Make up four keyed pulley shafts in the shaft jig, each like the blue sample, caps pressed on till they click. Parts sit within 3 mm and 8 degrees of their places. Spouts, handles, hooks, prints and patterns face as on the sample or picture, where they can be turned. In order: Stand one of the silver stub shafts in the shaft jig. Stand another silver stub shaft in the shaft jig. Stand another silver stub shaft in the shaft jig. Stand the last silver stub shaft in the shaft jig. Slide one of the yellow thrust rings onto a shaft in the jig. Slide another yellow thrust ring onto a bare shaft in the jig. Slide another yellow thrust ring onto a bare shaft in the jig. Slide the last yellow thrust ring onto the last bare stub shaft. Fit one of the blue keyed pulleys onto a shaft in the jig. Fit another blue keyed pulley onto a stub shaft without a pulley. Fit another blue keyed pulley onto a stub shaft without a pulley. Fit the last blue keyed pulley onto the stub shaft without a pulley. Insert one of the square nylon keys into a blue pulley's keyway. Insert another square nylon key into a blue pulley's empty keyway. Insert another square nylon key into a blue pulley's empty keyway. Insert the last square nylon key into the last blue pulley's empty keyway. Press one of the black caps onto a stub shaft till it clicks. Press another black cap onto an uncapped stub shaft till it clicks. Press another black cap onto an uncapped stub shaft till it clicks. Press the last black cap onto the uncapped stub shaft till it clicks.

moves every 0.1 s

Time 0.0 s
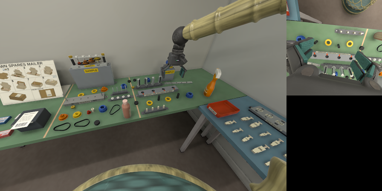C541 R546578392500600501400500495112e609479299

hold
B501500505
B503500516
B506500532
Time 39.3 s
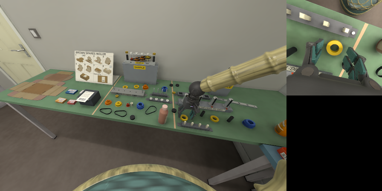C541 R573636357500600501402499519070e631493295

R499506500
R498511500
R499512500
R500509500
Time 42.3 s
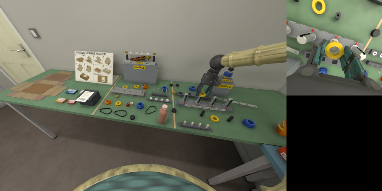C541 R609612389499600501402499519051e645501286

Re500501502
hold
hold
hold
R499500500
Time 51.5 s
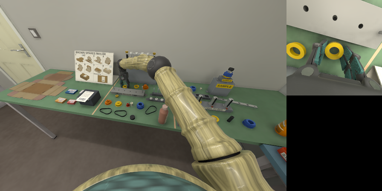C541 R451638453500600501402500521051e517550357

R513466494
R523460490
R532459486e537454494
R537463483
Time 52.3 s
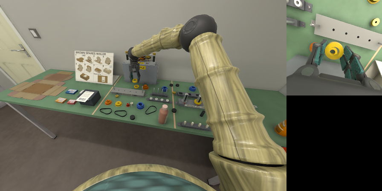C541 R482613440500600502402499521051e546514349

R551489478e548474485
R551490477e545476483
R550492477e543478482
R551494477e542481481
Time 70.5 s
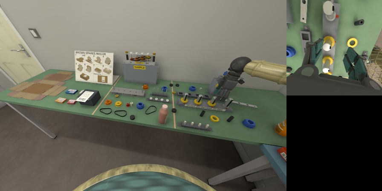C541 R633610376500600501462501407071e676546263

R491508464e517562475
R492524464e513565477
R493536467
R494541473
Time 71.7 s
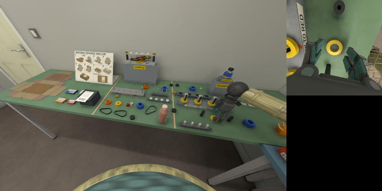C541 R628636355500600501462501407071e682583247

R500505500
R501511499
R501512499
R500509500
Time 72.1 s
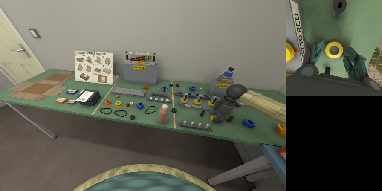C541 R628640354500600501462500408071e682583246

R499505500
R499503500
hold
hold
R500499500500500500475
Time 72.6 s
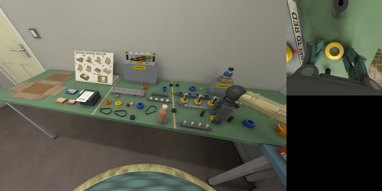C541 R628642355500600501462501407071e682583247

hold
hold
hold
hold
hold
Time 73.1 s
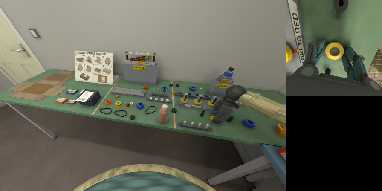C541 R628642355500600501462501408055e682583246

hold
hold
R499498500
R500490500
R502481502
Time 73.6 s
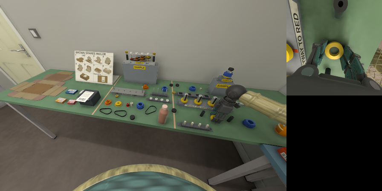C541 R629640355500600501462501407051e682583246

R509472508
R517466514
R523463518
R526463520
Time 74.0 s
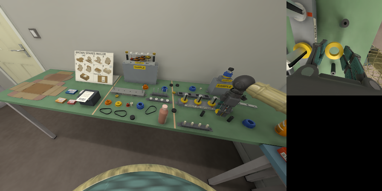C541 R635626360499600501462500407051e682579249

R528464523
R530468524
R533474526
R534481527
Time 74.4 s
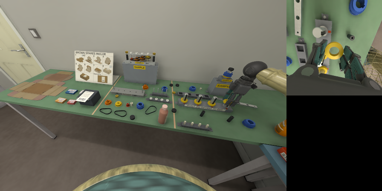C541 R647614369499600500462500407051e681568255

R531489524
R525496519
R514503511
R505507505
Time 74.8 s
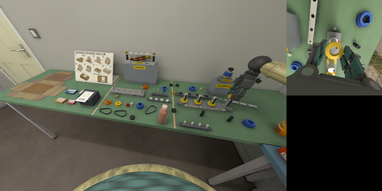C541 R660610379499600500462500407051e679561260

R500506501
R498502499
hold
hold
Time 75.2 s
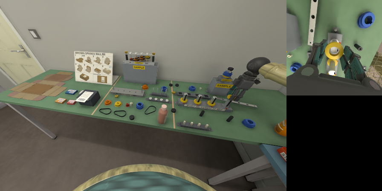C541 R659612379500600501462501407051e677561260

hold
hold
R496499500
R495499500
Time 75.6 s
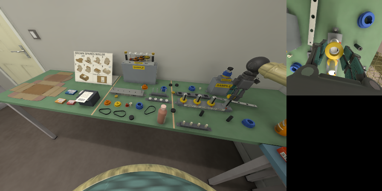C541 R658612379500600501462501407051e676561260

hold
R498499499
hold
hold
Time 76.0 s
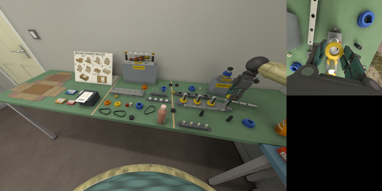C541 R657612379500600501462501407051e676561260

R499501500
R500503499
R500505499
R500506499
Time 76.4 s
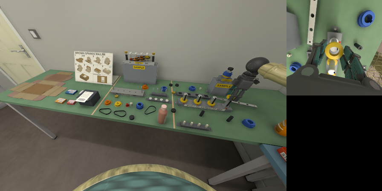C541 R658613379500600501462501407051e677561260

R500507500
R501507500
R501507500
hold
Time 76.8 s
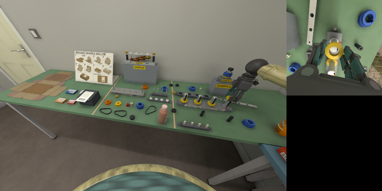C541 R660614379501600501462501408051e679562260

R501501500
hold
hold
hold
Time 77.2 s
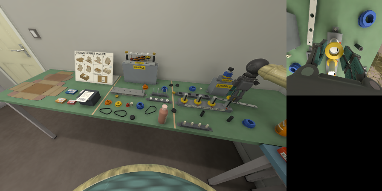C541 R660614379500600501462501407051e679562260

hold
hold
R499497500
R500493500
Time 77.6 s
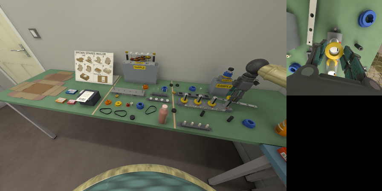C541 R660614379500600501462501407051e679562260

hold
R499497500
hold
hold
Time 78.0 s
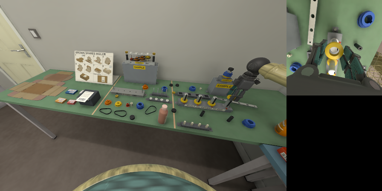C541 R660612379500600501462501407051e679561260

hold
hold
R498498499
hold
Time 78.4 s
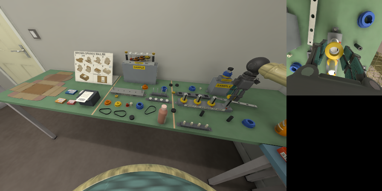C541 R659612379500600501462501407051e678561260

hold
hold
R498500500
R499502500
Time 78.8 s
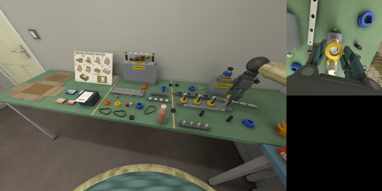C541 R658612379500600501462501407051e677561260

R499504499
R499505499
R499506500
R499506500
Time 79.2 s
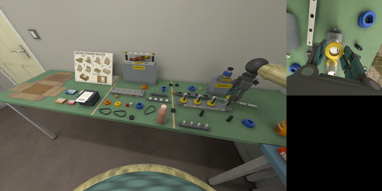C541 R658614379500600501462501407051e677561260

R499505500
hold
hold
hold
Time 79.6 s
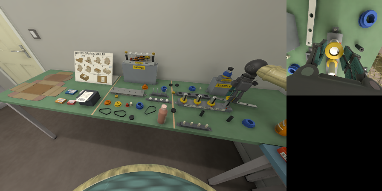C541 R658616379500600501462501407051e677562260

R499500499
hold
hold
R499500500
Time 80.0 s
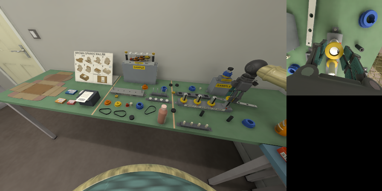C541 R658616379500600501462501408051e677562260

R499501500
hold
hold
hold
hold
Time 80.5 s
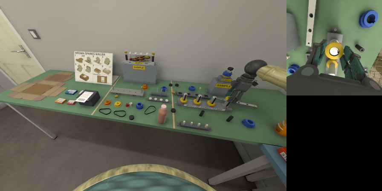C541 R658616379500600501462501407051e677562260

Re500496498
Re499490498
Re498487499
Re498486498
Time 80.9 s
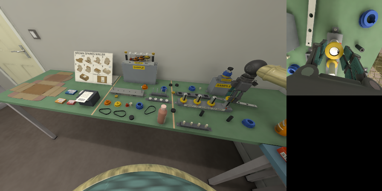C541 R658616379500600501462501407051e676557260

Re498485498
Re497483499
Re496481499
Re495478500
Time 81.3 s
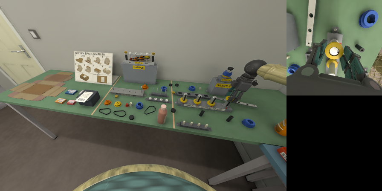C541 R658616379500600501462501407051e674548260

Re494476500
R499499499e493475501
Re491474502
Re489472504
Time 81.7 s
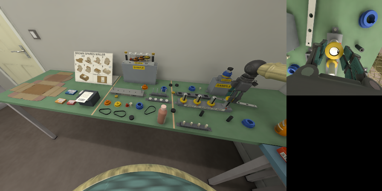C541 R658616379500600501462501407051e670536261

Re488472505
Re488473505
Re492483504
hold
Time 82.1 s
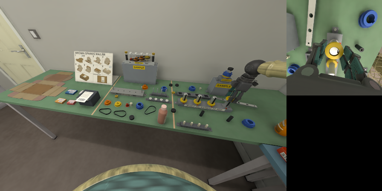C541 R659616379500600501462501407051e666524263

hold
hold
hold
hold
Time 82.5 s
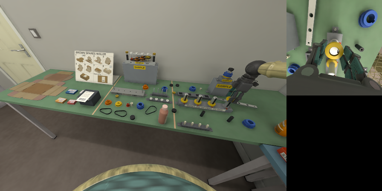C541 R660616379500600501462501407051e668524263

hold
R499508499
R498518499
R498527500
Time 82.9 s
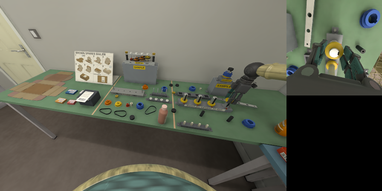C541 R660620379500600501462501407051e667525264

R499529500e504513506
R499525499
R500517499
R500509499
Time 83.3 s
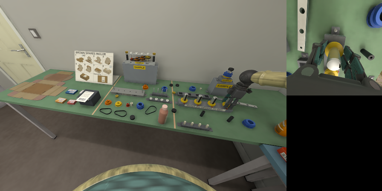C541 R660631379500600501462501407051e669529267

R499503500500500500519
R499500500
hold
hold
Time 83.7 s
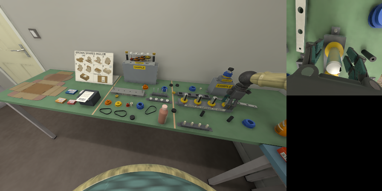C541 R660632379500600501462501407070e669530267

R499497499
R499487499
R500475499e498491493
R502465495e499490487
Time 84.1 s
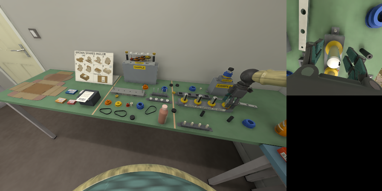C541 R661627379500600501462501407070e669528265

R503464490500500500510e498486483
R504474488e485464492
R505485487e471447503
R505489488e468448506
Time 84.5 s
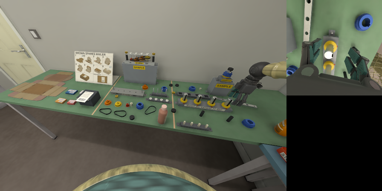C541 R662617375499600501462501407080e661513262

R504489487e471458506
R505489487e474465505
R507493482e474469504
R516501469e468464504
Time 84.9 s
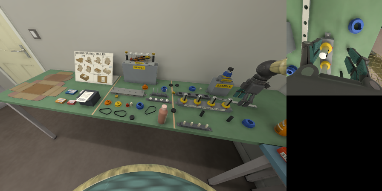C541 R665612368500600501462501407080e649495263

R524510458e468467503
R527521456e479480503
R525531459e487490508
R519536467e488495518
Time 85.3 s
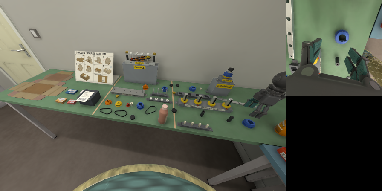C541 R677621350499600502462501407080e639485265

R512533475e488498525
R505524486e490501526
R500514495e494502521
R497507499e498503512
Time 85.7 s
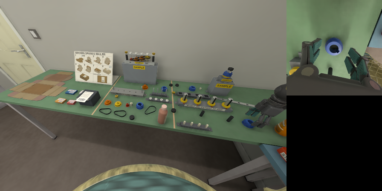C541 R679633343500600501462501407080e634485275

hold
hold
hold
hold
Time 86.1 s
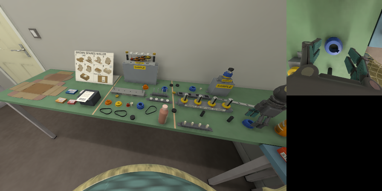C541 R680633343500600501462501407080e636486276

hold
R500499500
hold
hold
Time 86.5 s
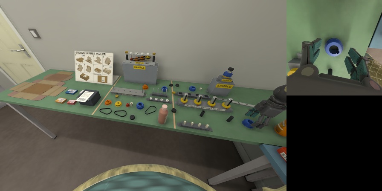C541 R681633343500600501462501407080e636486276

hold
hold
R500509500
R499518501
